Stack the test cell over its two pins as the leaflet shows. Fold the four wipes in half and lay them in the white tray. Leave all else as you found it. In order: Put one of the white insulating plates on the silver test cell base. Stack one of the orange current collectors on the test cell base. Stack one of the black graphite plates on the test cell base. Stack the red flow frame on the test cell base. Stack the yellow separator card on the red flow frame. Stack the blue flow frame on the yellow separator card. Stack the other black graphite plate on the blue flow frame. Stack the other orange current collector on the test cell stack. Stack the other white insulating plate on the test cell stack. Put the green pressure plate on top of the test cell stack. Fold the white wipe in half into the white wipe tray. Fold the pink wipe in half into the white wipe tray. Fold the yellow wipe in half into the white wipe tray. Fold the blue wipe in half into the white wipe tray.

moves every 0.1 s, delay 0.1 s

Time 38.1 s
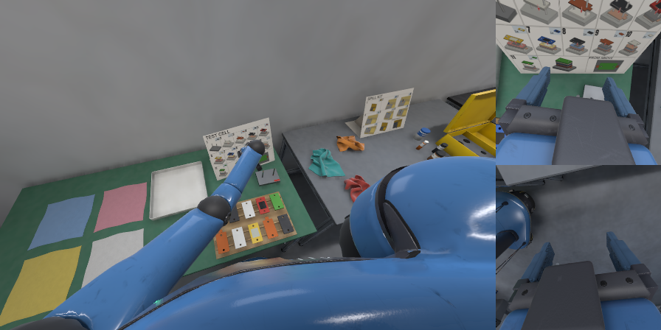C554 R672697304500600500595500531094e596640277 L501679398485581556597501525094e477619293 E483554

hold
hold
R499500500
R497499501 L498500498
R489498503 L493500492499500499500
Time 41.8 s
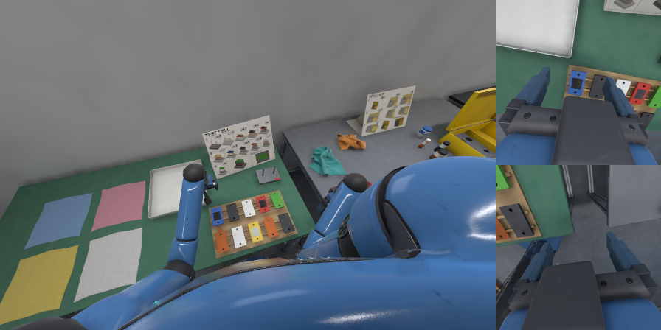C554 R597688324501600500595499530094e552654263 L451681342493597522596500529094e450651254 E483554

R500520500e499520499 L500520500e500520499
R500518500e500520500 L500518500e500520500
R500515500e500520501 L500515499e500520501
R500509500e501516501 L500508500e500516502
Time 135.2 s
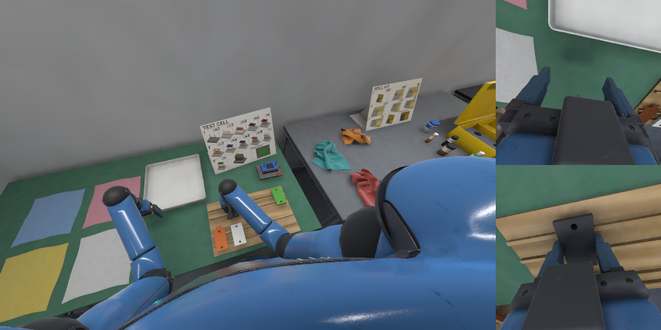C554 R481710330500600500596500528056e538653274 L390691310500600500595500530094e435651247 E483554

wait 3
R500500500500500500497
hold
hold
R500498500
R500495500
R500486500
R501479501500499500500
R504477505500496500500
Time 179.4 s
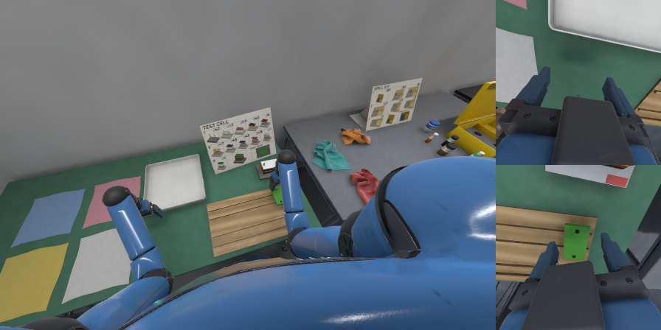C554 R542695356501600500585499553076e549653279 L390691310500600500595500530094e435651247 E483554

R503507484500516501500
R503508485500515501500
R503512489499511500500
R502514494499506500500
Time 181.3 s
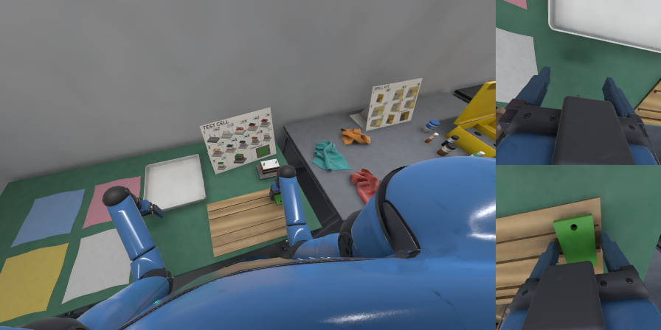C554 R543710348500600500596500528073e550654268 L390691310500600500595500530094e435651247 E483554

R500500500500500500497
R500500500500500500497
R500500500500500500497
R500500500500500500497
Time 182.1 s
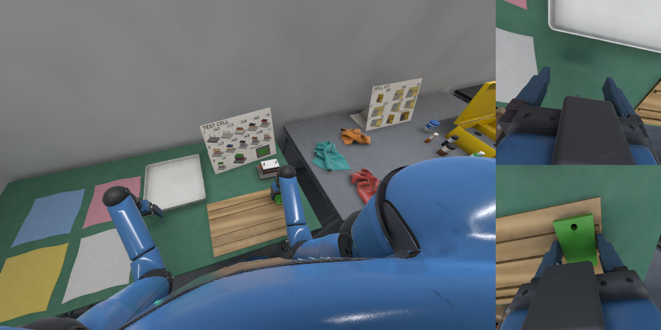C554 R543710348500600500596500528061e550654268 L390691310500600500595500530094e435651247 E483554

R500500500500500500497
R500500500500500500497
R500500500500500500497
R500500500500500500497
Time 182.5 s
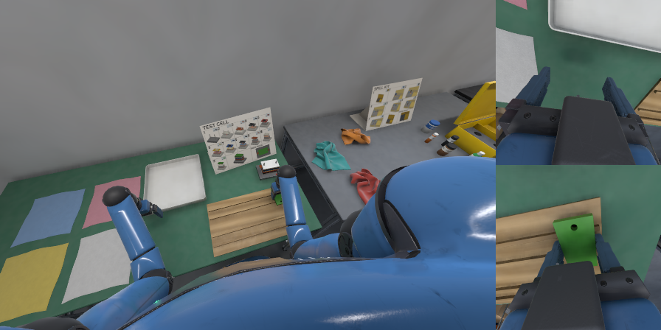C554 R543710348500600500596500528056e550654268 L390691310500600500595500530094e435651247 E483554

hold
R500500500500500500497
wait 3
R500499500
R500496500
R500493500
R500489500
R500486500
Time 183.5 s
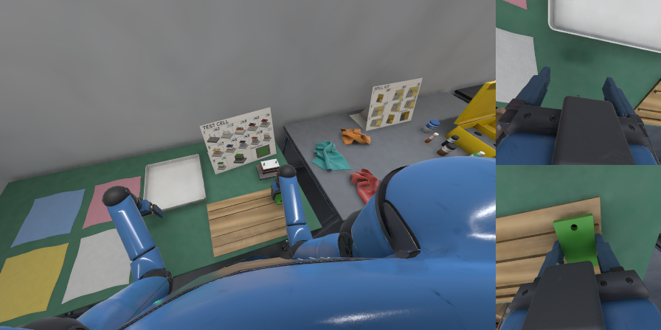C554 R543709348500600500596500528056e550654268 L390691310500600500595500530094e435651246 E483554

R500484500
R500484500500499500500
R500486502500497500500
R499488504500494500500
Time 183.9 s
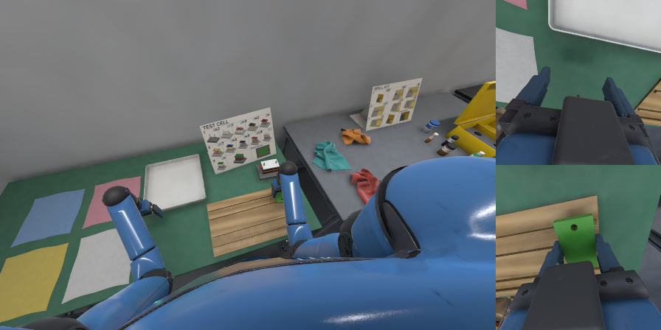C554 R543702348500600500596500529056e550654269 L390691310500600500595500530094e435651247 E483554

R499490506500491500500
R498492507500489500500
R498493508500487500500
R498492509500486500500
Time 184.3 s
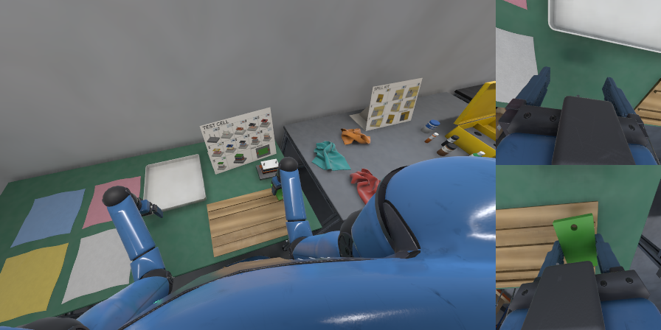C554 R543698350500600500591500541056e550654272 L390691310500600500595500530094e435651246 E483554

R498493509500486500500
R498493509500487500500
R498493509500487500500
R498493509500486500500
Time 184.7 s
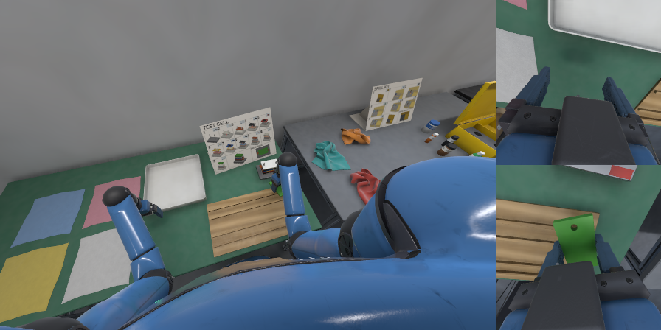C554 R542695355500600500581500559056e549653277 L390691310500600500595500530094e435651246 E483554

R498492509500486500500
R498492508500487500500
R498493509500487500500
R498493509500486500500
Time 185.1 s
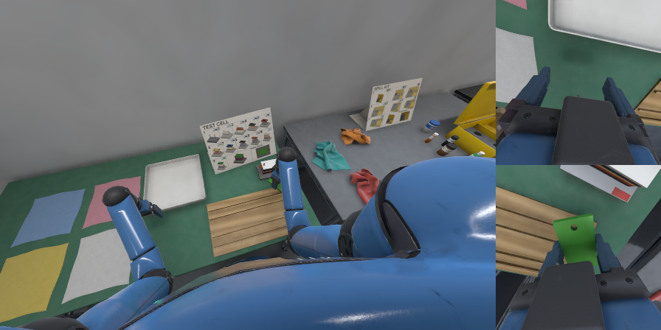C554 R541692358500600500567500574056e549652281 L390691310500600500595500530094e435651246 E483554

R498492509500486500500
R498492509500487500500
R498493508500487500500
R498493509501486500500
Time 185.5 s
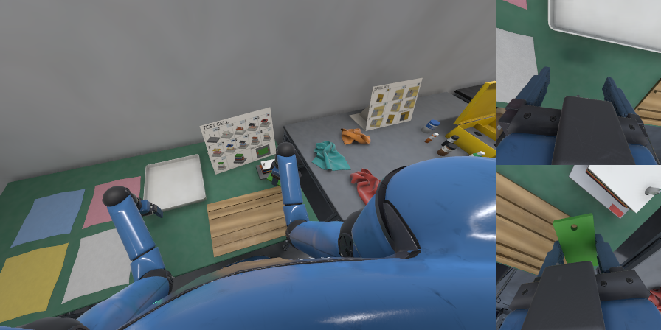C554 R540689363500600500550500587056e548651286 L390691310500600500595500530094e435651246 E483554

R498493509501486500500
R498493509500487500500
R497493511500487500500
R497494514500487500500
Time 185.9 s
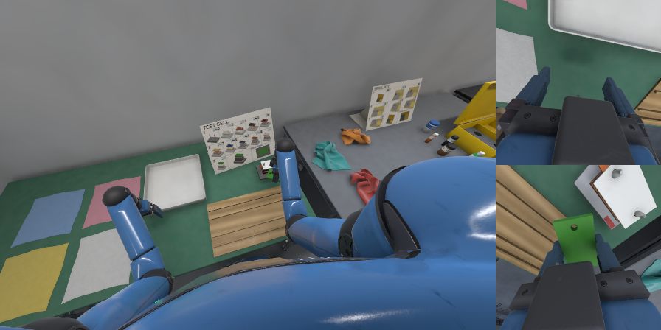C554 R539687367500600500530500595056e547650290 L390691310500600500595500530094e435651247 E483554

R496496518500486500500
R495498520500486500500
R495498522501487500500
R495498523501487500500
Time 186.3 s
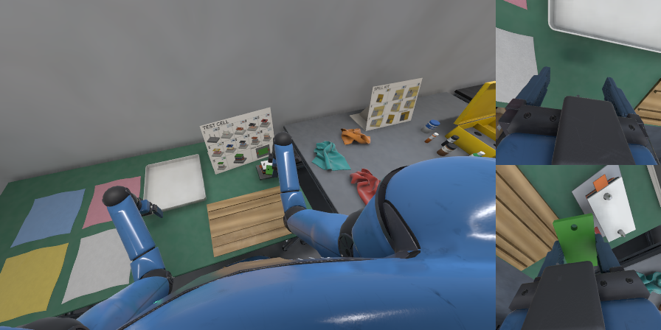C554 R537685374500600500510500600056e546647297 L390691310500600500595500530094e435651246 E483554

R494498523500486500500
R494498523500486500500
R495499522500488500500
R496500519501489500500
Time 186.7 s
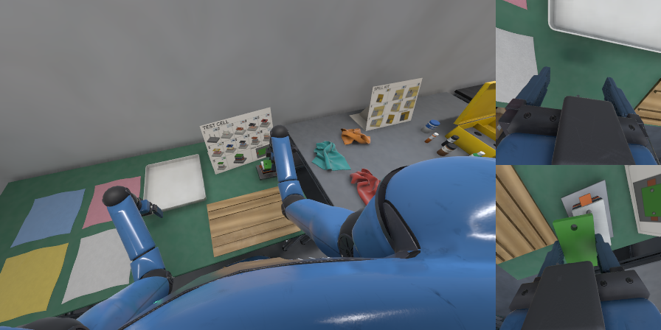C554 R535685384500600500489500599056e545642307 L390691310500600500595500530094e435651246 E483554

R497501513501492500500
R498503508500495500500
R499503504
R500503501
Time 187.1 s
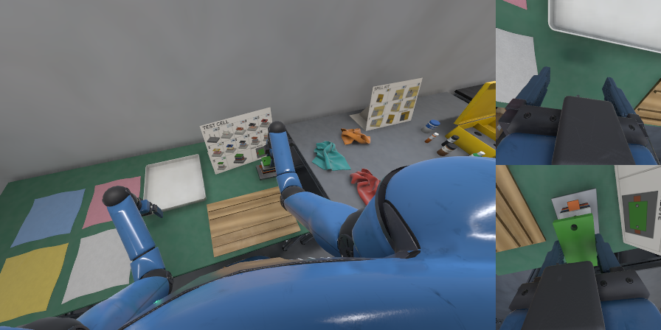C554 R533686391500600500476500597056e544638312 L390691310500600500595500530094e435651246 E483554

R500501500501500500500
R500500499
hold
hold
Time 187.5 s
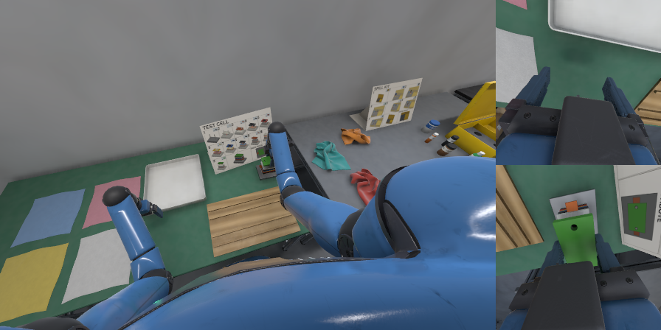C554 R533687391500600500476500597056e544638312 L390691310500600500595500530094e435651246 E483554

hold
R501500500
R501501500
R500502500
R500504500
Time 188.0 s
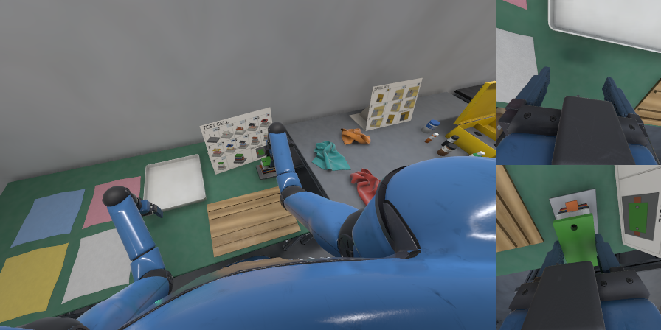C554 R533688391500600500476500597056e544638312 L390691310500600500595500530094e435651246 E483554

R500505499
R500505499
R500505500
R500506500
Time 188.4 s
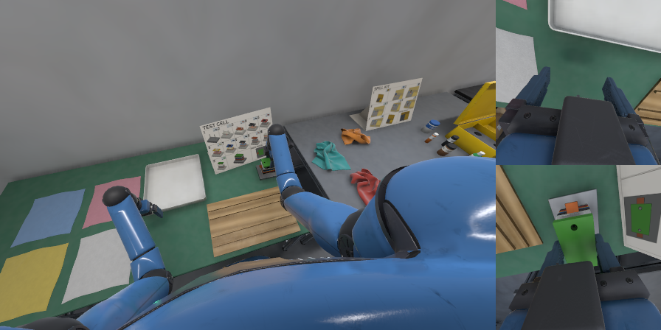C554 R533690391500600500476500597056e544639312 L390691310500600500595500530094e435651246 E483554

R500505500
R500505499
R500503500
R500501500
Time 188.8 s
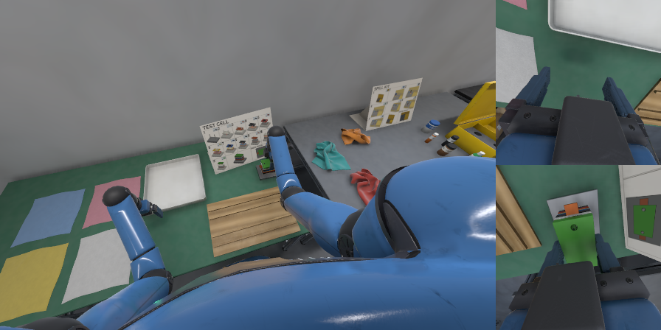C554 R533693391500600500476500597056e544639312 L390691310500600500595500530094e435651246 E483554

hold
hold
R500500499500500500520
hold
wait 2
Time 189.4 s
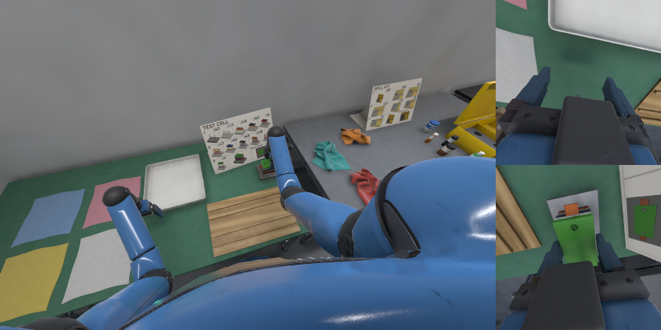C554 R533693391500600500476500597067e544639312 L390691310500600500595500530094e435651247 E483554

hold
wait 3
R501499500
R501497500 L500500499500501500500
R500490500 L501500497500504500500
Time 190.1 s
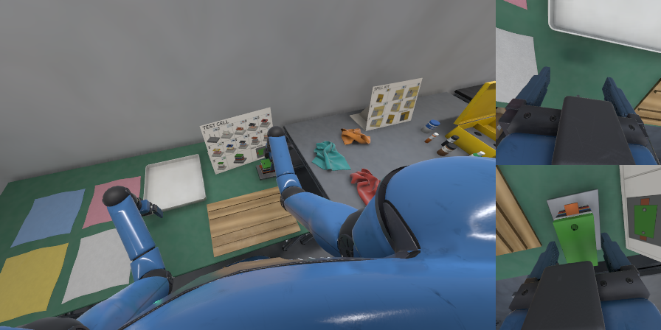C554 R533693391500600500476500597076e544639312 L390691310500600500595500530094e435651247 E483554

R499484499 L503499495500508500496
R497481496 L504499492500511500500
R494481491 L504499491500514500493
R486487481500498500500 L504499490500515500500
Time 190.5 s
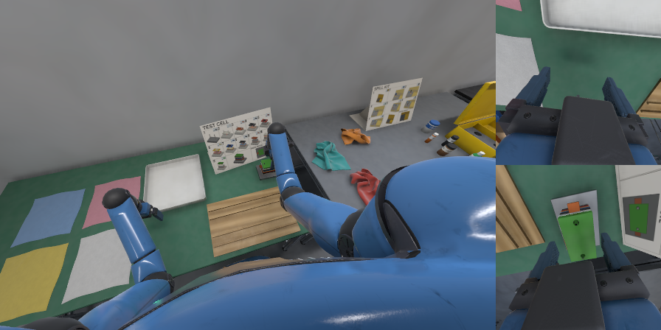C554 R532686390500600500476500597076e544639311 L391691307500600500599500517094e436652245 E483554

R478494471500497500500 L505499490500515500496
R473499464499497500500 L505499490500515500500
R471501461499497500500 L505500490500515500500
R470502460500497500500 L504500490500515500500
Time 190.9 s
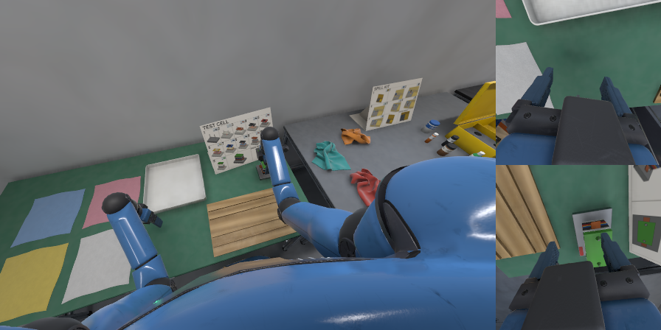C554 R523684377500600500472500596076e541644303 L393690303500600500600500493084e438653241 E483554

R469503461500497500497 L505499490500516500495
R468504462 L505499490500516500500
R467504464 L505499490500515500500
R466504465 L505500490500515500500
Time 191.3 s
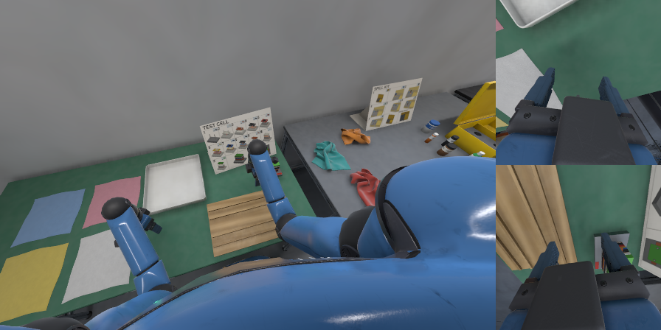C554 R509685360501600501469499595076e539649290 L395690299500600500595500470079e441654237 E483554

R466504465499500501497 L505499490500515500495
R466504465 L505499490499515500500
R465504464499499500497 L505500490499515500500
R465504465 L504500491500515500500
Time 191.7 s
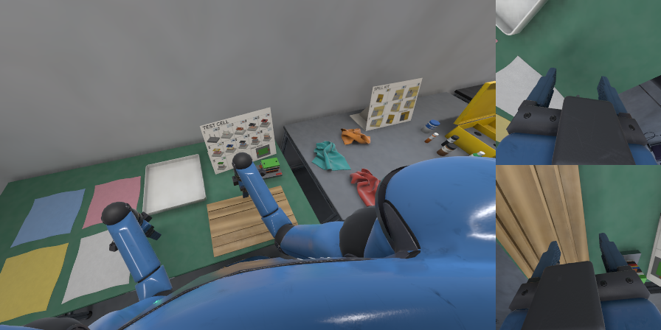C554 R494687344500600500469500595067e538651281 L398690294500600500586500448074e444654234 E483554

R466504465500500501497 L504499490500515500495
R466504465 L504499490500516500500
R465504465499500500496 L505499490500516500497
R465503465499500500500 L505499490500515500500
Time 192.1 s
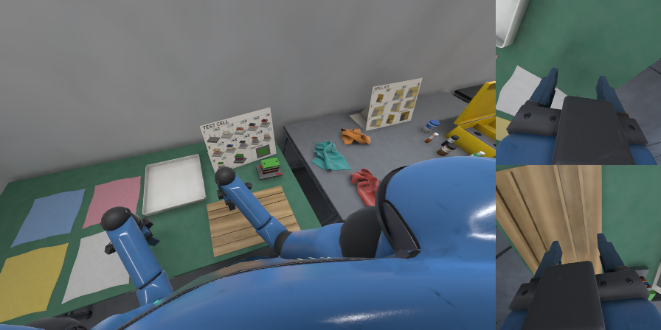C554 R479689328500600501468499595060e536652276 L399690290500600500571500429066e446654230 E483554

R465501465 L505500490500515500500
R465500466 L505500490500515500500
R465500466 L505499490500515500495
R465500465 L505499490500515500500
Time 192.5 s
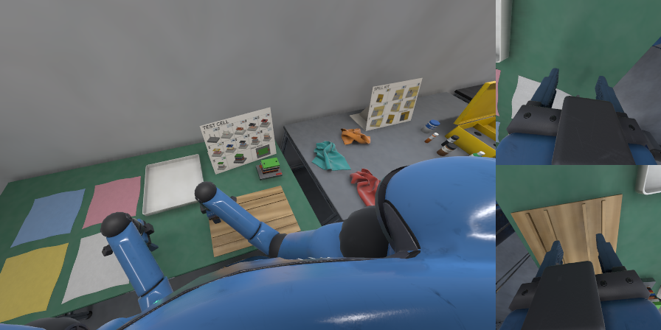C554 R464689313501600501468500595060e531651273 L402690286500600500553500415061e449654226 E483554

R466500466 L504499491500514500500
R470499471 L503500493500512500500
R476499477 L503500494500509500500
R485500486 L502500497500505500500
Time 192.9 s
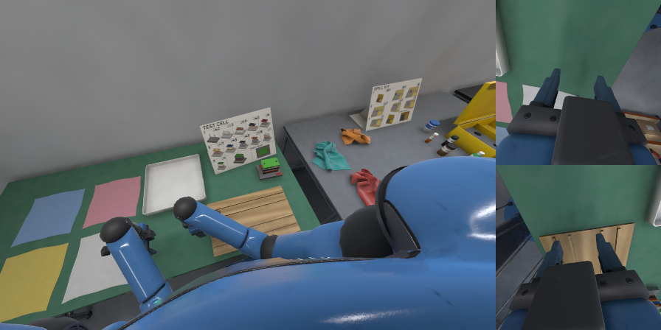C554 R450689299501600501468500595060e524650272 L404690282500600500535500406061e452654223 E483554

R493500494 L501500499500502500500
hold
hold
hold
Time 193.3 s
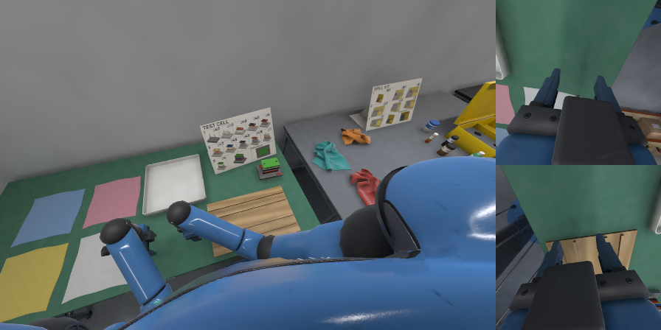C554 R447690296500600500468500595060e521649271 L404690281500600500532500405061e453654222 E483554

B500502500
B501507500
B502515500
R498500499 B502523499
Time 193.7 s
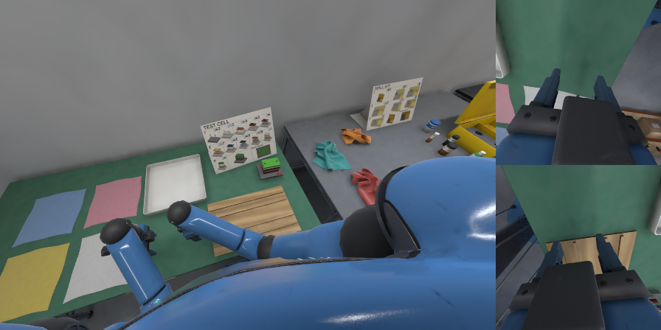C554 R447689296500600500468500595060e521649271 L403689281500600500532500405061e452654222 E483554

B503531499
B504538499
L498500499 B504544499
B504548498
